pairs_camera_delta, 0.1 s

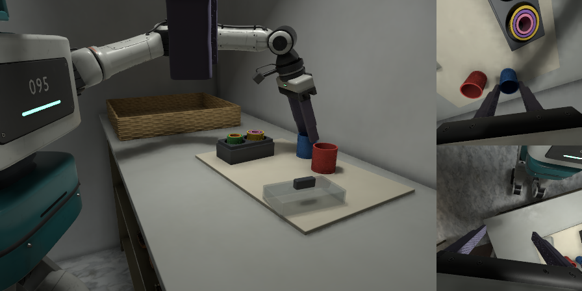R -15 -74 253, 1 95 32, 2 -32 95, 128. L 246 -33 853, 34 87 36, -19 -31 93, 52. Base. Camera 1094, -1 -95 -31

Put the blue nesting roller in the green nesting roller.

L: position x=+0 y=-9 z=-3 rotation rx=-0.1 ry=+0.0 rz=+0.0 grip=-5 | base forward=+0 left=+0 turn_left=+0.0
